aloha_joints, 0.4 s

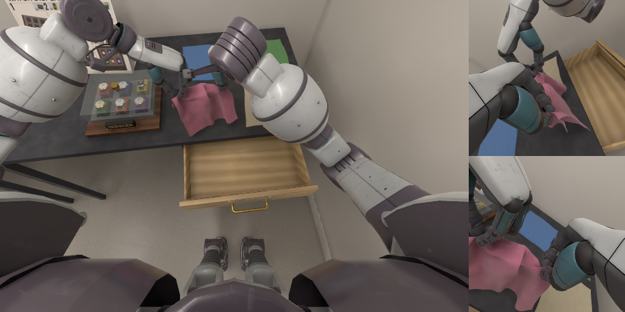R joints 42 17 -46 129 12 -106 44, 538 40 1072, 9 2 -100, 98 18 9, 0, tips 22 53 151, 29 71 154, 6 68 153. L joints 42 53 -32 121 84 -78 -27, 514 179 1069, 0 -1 -100, -25 97 0, 0, tips 20 -51 152, 31 -68 155, 6 -66 152. Torso joints 565. Base. Head 0 66. Camera 92 0 1522, 41 0 -91, 0 -100 0
[0.728, 0.927, -0.559, 2.117, 1.470, -1.362, -0.464, 0.00, 0.020, -0.051, 0.152, 0.031, -0.068, 0.155, 0.006, -0.066, 0.152, 0.726, 0.303, -0.794, 2.255, 0.201, -1.843, 0.767, 0.00, 0.022, 0.053, 0.151, 0.029, 0.071, 0.154, 0.006, 0.068, 0.153, 0.565, 0.000, 0.000, 0.000, 0.000, 1.150]

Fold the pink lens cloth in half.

[0.704, 0.913, -0.578, 2.066, 1.459, -1.340, -0.537, 0.00, 0.025, -0.072, 0.143, 0.029, -0.052, 0.148, 0.007, -0.062, 0.150, 0.700, 0.307, -0.799, 2.196, 0.190, -1.788, 0.766, 0.00, 0.024, 0.070, 0.143, 0.029, 0.056, 0.148, 0.006, 0.063, 0.150, 0.565, 0.000, 0.000, 0.000, -0.003, 1.151]
